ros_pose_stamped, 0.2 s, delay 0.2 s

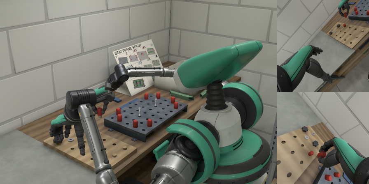R 617 6 153, 1 -1 -100, 95 31 1, 16, tips 15 30 124, 24 60 125, 6 62 125, -10 41 58, -21 41 52. L 359 382 270, 0 -1 -100, -97 24 0, 96, tips 15 12 123, 21 -106 124, 4 -106 125, -13 -107 122, -28 -104 102. Base. Camera -306 920 804, 56 -73 -40, -79 -61 1
right_pose: {position: {x: 0.6173, y: 0.0057, z: 0.1532}, orientation: {x: 0.586, y: 0.810, z: 0.001, w: 0.007}}
right_gripper: {position: 0.0158}
right_thumb: {thumb_x: 0.0146, thumb_y: 0.0303, thumb_z: 0.1239}
right_index: {index_x: 0.0242, index_y: 0.0597, index_z: 0.1255}
right_middle: {middle_x: 0.0062, middle_y: 0.0624, middle_z: 0.1252}
right_ring: {ring_x: -0.0101, ring_y: 0.0405, ring_z: 0.0579}
right_little: {little_x: -0.0214, little_y: 0.0409, little_z: 0.0524}
left_pose: {position: {x: 0.3592, y: 0.3821, z: 0.2700}, orientation: {x: 0.616, y: -0.788, z: 0.003, w: 0.001}}
left_gripper: {position: 0.0960}
left_thumb: {thumb_x: 0.0151, thumb_y: 0.0120, thumb_z: 0.1231}
left_index: {index_x: 0.0211, index_y: -0.1057, index_z: 0.1242}
left_middle: {middle_x: 0.0040, middle_y: -0.1062, middle_z: 0.1253}
left_ring: {ring_x: -0.0125, ring_y: -0.1069, ring_z: 0.1215}
left_little: {little_x: -0.0281, little_y: -0.1044, little_z: 0.1022}
base: {forward: 0.0000, left: 0.0000, turn_left: 0.000}

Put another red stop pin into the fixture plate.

right_pose: {position: {x: 0.5980, y: -0.0934, z: 0.1531}, orientation: {x: 0.628, y: 0.778, z: -0.002, w: 0.005}}
right_gripper: {position: 0.0010}
right_thumb: {thumb_x: 0.0167, thumb_y: 0.0421, thumb_z: 0.1202}
right_index: {index_x: 0.0229, index_y: 0.0538, index_z: 0.1227}
right_middle: {middle_x: 0.0056, middle_y: 0.0564, middle_z: 0.1222}
right_ring: {ring_x: -0.0107, ring_y: 0.0422, ring_z: 0.0561}
right_little: {little_x: -0.0215, little_y: 0.0421, little_z: 0.0509}
left_pose: {position: {x: 0.3592, y: 0.3824, z: 0.2700}, orientation: {x: 0.616, y: -0.788, z: 0.003, w: 0.000}}
